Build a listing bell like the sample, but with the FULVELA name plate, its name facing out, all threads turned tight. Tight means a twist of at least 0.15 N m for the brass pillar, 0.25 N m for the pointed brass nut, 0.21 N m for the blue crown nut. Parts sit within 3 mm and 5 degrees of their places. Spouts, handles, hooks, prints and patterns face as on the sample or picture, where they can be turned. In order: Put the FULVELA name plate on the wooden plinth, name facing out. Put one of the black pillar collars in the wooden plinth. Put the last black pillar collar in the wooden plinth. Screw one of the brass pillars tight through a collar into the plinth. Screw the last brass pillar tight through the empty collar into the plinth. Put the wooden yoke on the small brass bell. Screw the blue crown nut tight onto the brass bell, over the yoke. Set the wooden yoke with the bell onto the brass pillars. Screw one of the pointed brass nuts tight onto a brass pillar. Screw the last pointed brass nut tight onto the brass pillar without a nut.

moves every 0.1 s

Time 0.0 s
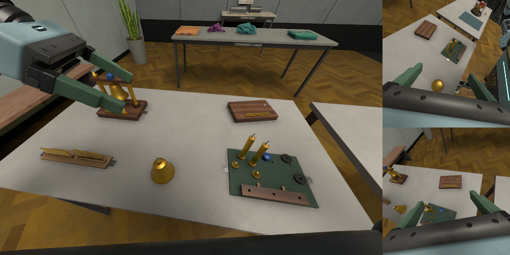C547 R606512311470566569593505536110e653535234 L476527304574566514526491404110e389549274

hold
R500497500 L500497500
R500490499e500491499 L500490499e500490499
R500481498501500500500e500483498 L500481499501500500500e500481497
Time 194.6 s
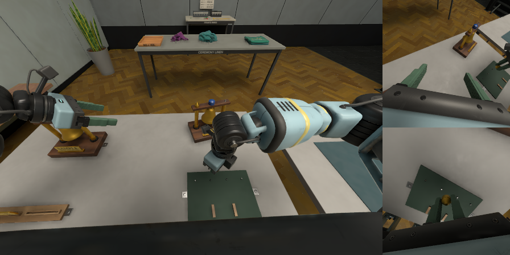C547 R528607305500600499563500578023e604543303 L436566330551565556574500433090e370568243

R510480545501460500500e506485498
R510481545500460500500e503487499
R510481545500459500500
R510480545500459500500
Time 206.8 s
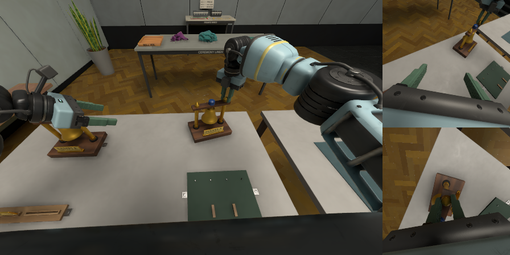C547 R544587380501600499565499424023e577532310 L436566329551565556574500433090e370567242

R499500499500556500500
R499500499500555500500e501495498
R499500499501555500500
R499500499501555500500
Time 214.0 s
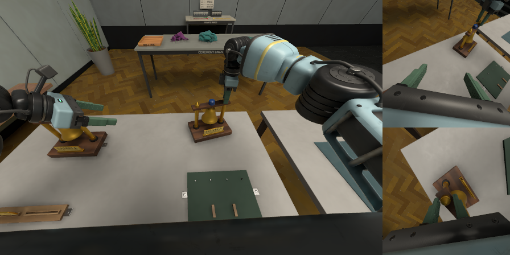C547 R544587379501600499499499400032e577531310 L436566329551565556574500433090e370567243

R501500500500445500500
R500500500500445500500
R500500500500445500500
R500500500500445500500
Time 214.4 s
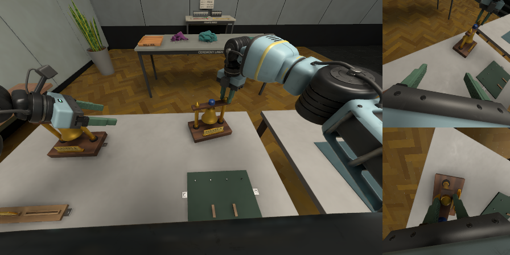C547 R544587379501600499573499431032e577532310 L436566329551565556574500433090e370567243

R500500500500445500500
R500500500500445500500
R500500500500444500500
R500500501500445500500
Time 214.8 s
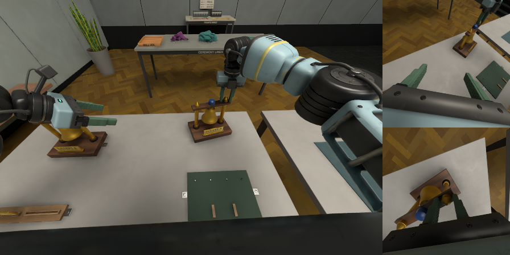C547 R544587379501600500600499508032e577532310 L436566329551565556574500433090e370567243

R500500501500445500500
R500500500500445500500
R500500500500445500500
R500500500500445500500
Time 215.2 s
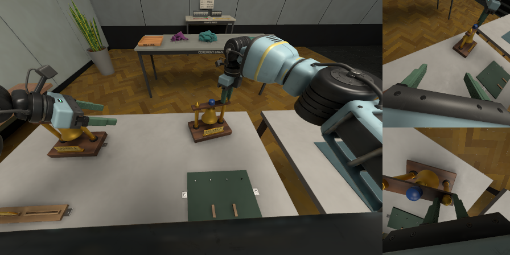C547 R544587380501600500562500579032e577533310 L436566329551565556574500433090e370567243

R500500500500445500500
R500500500500445499500
R500500500499445499500
R499500499499445500500
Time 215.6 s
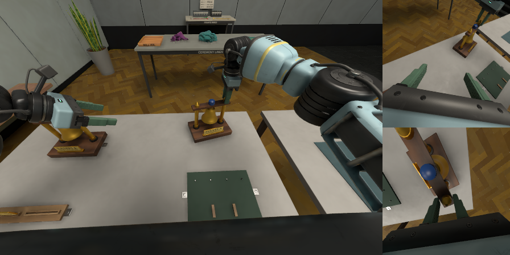C547 R544587380502600500483500599032e577533310 L436566329551565556574500433090e370567243

R500500500499445500500
R501500500500445500500
R500500500500446500500
R500500500500454500500
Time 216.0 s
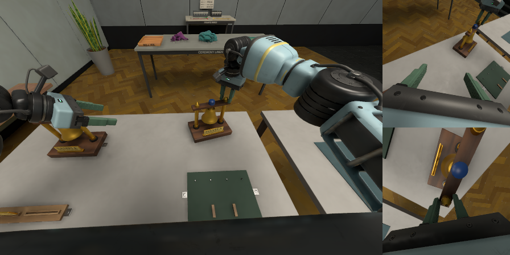C547 R544587379501600500422501563032e578533310 L436566329551565556574500433090e370567243

R500500500499464500500
R500500500499480500500
hold
hold
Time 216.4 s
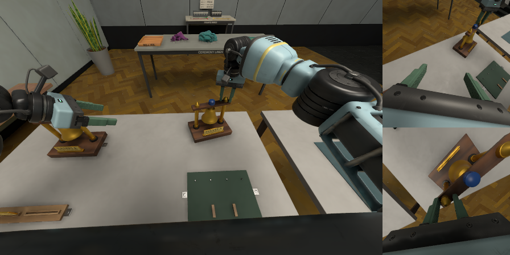C547 R544587379501600499403501524032e577533310 L436566329551565556574500433090e370567243

R500500500501500500500
hold
R501500500500500500500
hold
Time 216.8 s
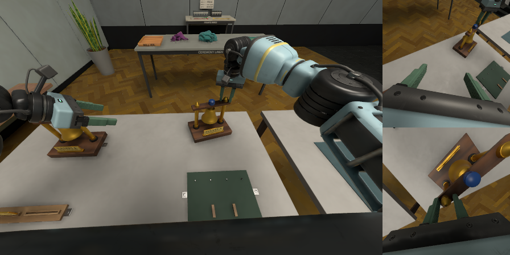C547 R544587380501600500403501524032e578533310 L436566329551565556574500433090e370567243

hold
R499500500500523500488
R500500500500546500500
R500500500500554500500
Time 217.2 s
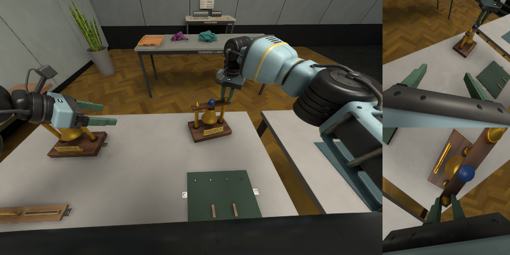C547 R544587380501600500416501555023e577533310 L436566329551565556574500433090e370567243

R500500500500555500500
R500500500501555500500e501496499
R500500500501555500500
R500500500500556500500
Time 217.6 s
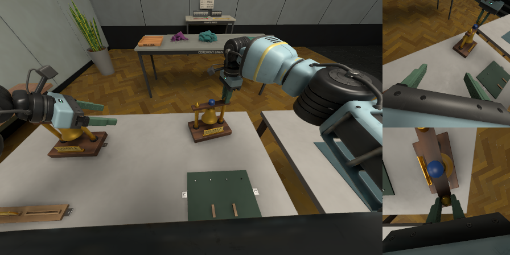C547 R544588380501600500483501599023e577533310 L436566330551565556574500433090e370568243

R500500499500556500500
R500500499501555500500
R500500499501555500500
R500500499500555500500
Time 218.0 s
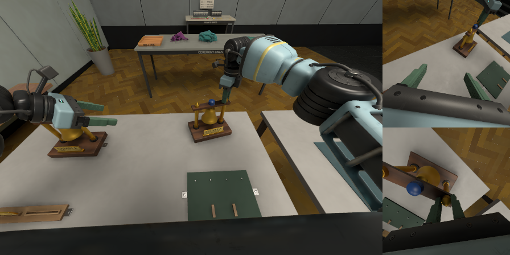C547 R544588380501600500562499578023e577533310 L436567330551565556574500433090e370568242

R500500499500555500500
R500500498500555500500
R500500498500555500500
R499500498500555500500
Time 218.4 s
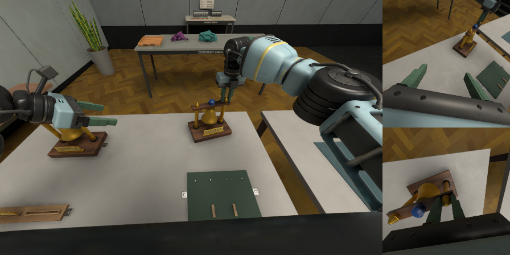C547 R544588380501600500600499507023e577533310 L436566330551565556574500433090e370568242

R499500498500553500500
R499500498500542500500
R499500498500531500490
R499500498500527500500
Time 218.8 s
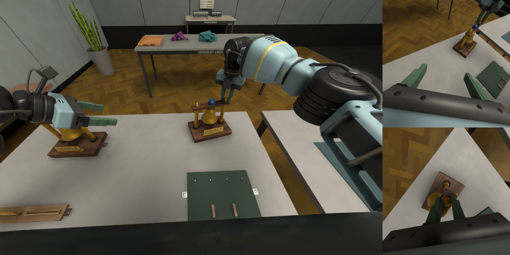C547 R544588380501600500584499446023e577533310 L436566330551565556574500433090e370568242

R499500498500525500500
R498500498500519500500
R498500498500513500500
R498500498500511500500
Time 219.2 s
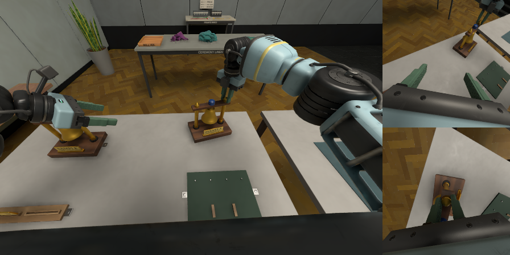C547 R544588380501600500564499423022e577532310 L436566330551565556574500433090e370568242

R498500498500510500500
R498500499500510500500
R498500499500510500500
R498500499500510500500
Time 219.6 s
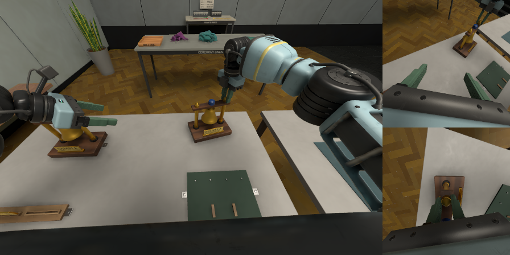C547 R544588380501600500552499415022e576533310 L436566330551565556574500433090e370568243

R498500499500510500500
R498500499500510500500
R498500499500510500500
R498500499500511500500
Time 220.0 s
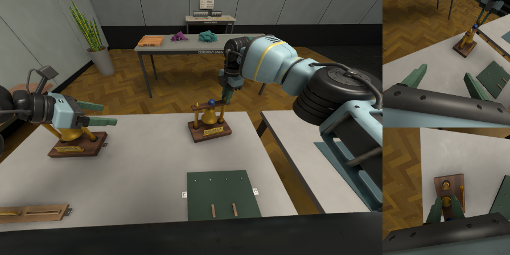C547 R545588380501600499537499407022e576533310 L436566330551565556574500433090e370568243

R498500499500511500500
R498500499500508500500
R498500499500505500500
R500500500500499500500
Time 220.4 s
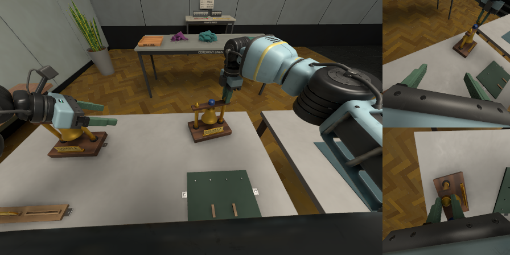C547 R545588380501600499526499404022e576532310 L436566330551565556574500433090e370568243

hold
hold
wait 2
R499500500500503500500
R500500500500507500500
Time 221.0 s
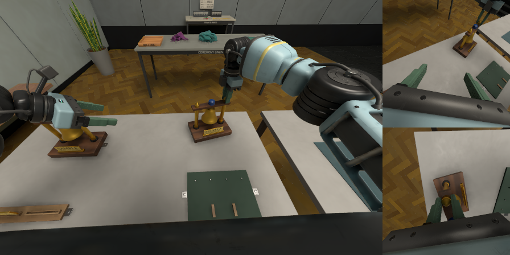C547 R545588380501600499526499403022e576533310 L436566330551565556574500433090e370568243

hold
hold
hold
R500500500500502500512
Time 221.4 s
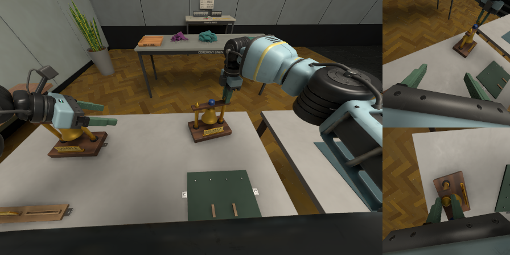C547 R545588380501600499523499403022e576533310 L436566330551565556574500433090e370568243

hold
R500500500500502500500
hold
R500496500
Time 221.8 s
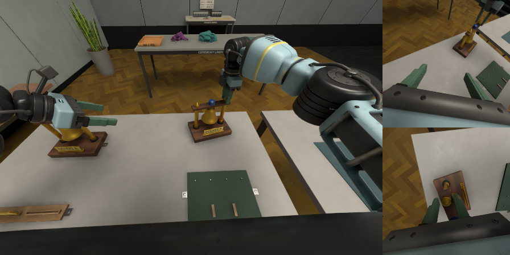C547 R545588380501600499521499402034e576533310 L436566330551565556574500433090e370568243

R500489500
R500478496
R501469488
R503466479
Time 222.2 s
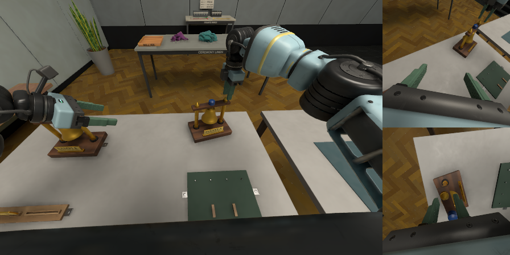C547 R545579378501600499520499402034e580528310 L436566330551565556574500433090e370568243

R505472468
R506477461500500500540
R506482458499500500540
R505485460499500500540
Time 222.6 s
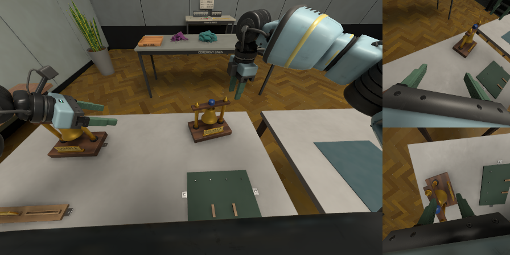C547 R547568362501600500520500402054e597522305 L436566330551565556574500433090e370568243

R504490469499500500535
R503494480
R501498491
hold
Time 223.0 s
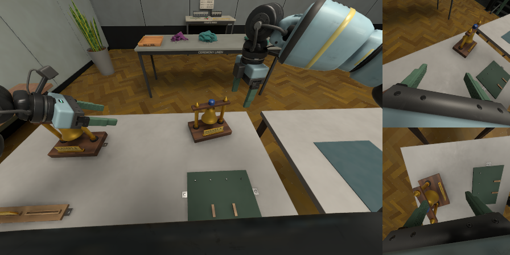C547 R549565353501600499520499402089e604521302 L436566330551565556574500433090e370568243

hold
hold
hold
hold
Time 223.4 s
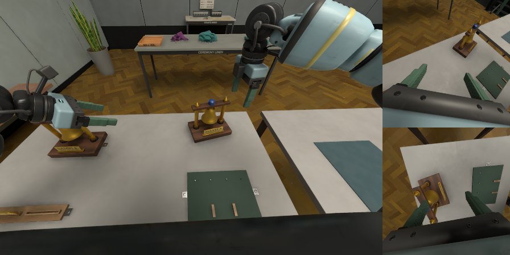C547 R549565353501600499520499402089e604521302 L436566330551565556574500433090e370568243

hold
hold
hold
hold
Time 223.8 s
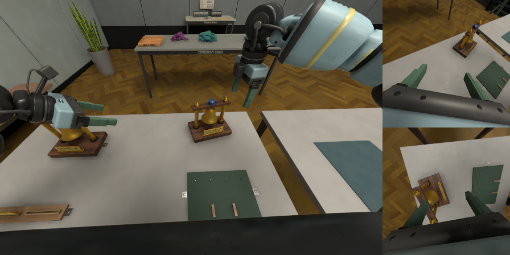C547 R549565353501600499520499402089e604521302 L436566330551565556574500433090e370568243

done
